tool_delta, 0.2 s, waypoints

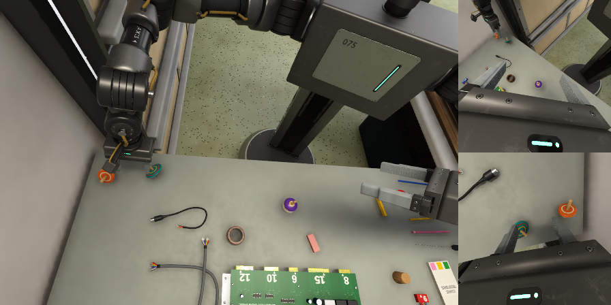R -222 625 239, -16 97 -19, -99 -16 1, 69. L 332 385 144, -63 61 48, 77 37 53, 110. Camera 724, 8 90 43, 100 -9 0

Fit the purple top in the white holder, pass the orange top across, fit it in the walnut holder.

R489557513495500510500 L500500500
